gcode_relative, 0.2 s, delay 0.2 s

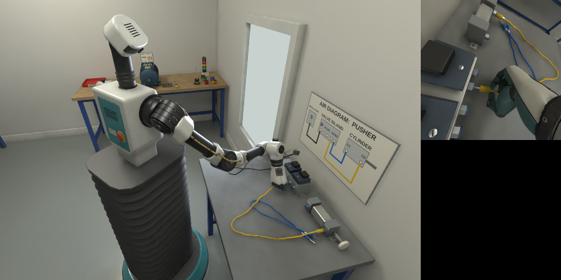R 461 -506 24, 30 2 -95, -76 -60 -26, 0, tips 14 37 106, 19 54 108, 7 45 62, -10 43 56, -22 42 51. Base. Camera -447 -730 892, 66 51 -55, 61 -79 -1

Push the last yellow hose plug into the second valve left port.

G91 G1 X4.0 Y-3.1 Z3.0
M100 (base) -0.3 0.2 0.0
